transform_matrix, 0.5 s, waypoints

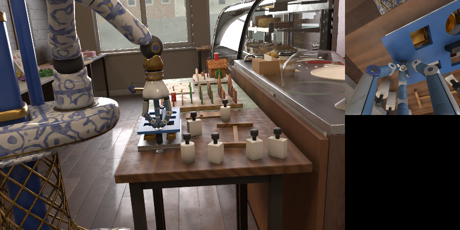R 275 -262 93, 0 1 -100, 99 13 0, 11, tips 0 -13 146, 14 8 146, -10 6 146. Base. Camera -132 -1203 411, 42 86 -27, 89 -46 -7
matrix: -0.130 0.992 0.002 0.275 0.991 0.130 0.010 -0.262 0.010 0.004 -1.000 0.093; gripper: 0.011; thumb: 0.000 -0.013 0.146; index: 0.014 0.008 0.146; middle: -0.010 0.006 0.146
base: 0.000 0.000 0.000

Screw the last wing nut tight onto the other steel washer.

matrix: 0.789 0.614 0.007 0.274 0.614 -0.789 0.016 -0.260 0.016 -0.009 -1.000 0.092; gripper: 0.000; thumb: 0.000 -0.004 0.141; index: 0.001 0.001 0.139; middle: 0.000 0.000 0.140
